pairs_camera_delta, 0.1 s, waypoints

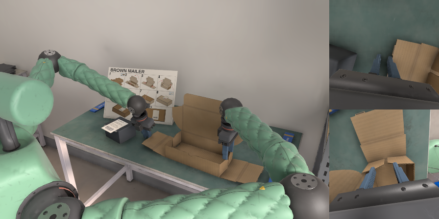R 265 181 1149, 5 88 47, -55 42 -72, 50. L -87 134 1392, 20 75 63, 83 22 -52, 19. Camera 770, -4 -89 -45

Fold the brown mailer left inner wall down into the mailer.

R: position x=-1 y=+4 z=+3 rotation rx=+0.4 ry=-0.2 rz=-0.5 grip=+1 | L: position x=+16 y=-29 z=-29 rotation rx=-3.0 ry=+3.7 rz=-8.1 grip=+1
